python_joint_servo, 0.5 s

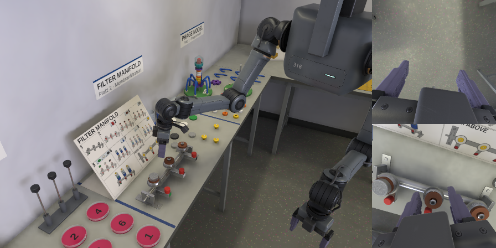R joints 26 5 7 80 -3 -99 35, 592 -341 139, 12 -6 -99, -65 -76 -4, 53. L joints 1 1 2 100 6 -102 -8, 438 275 61, 0 0 -100, 0 -100 0, 94. Torso joints 524. Base. Camera 1116 437 904, -54 -63 -56, -76 65 0
right.servo_j([0.450, 0.094, 0.121, 1.391, -0.046, -1.720, 0.602])
right.gripper.move(0.053)
left.servo_j([0.021, 0.020, 0.038, 1.749, 0.098, -1.772, -0.135])
left.gripper.move(0.094)
torso.move(0.524)
base.move(0.000, 0.000, 0.000)

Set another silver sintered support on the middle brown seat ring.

right.servo_j([0.248, 0.097, 0.312, 1.549, 0.043, -1.761, 0.633])
left.servo_j([0.021, 0.020, 0.037, 1.749, 0.098, -1.772, -0.134])
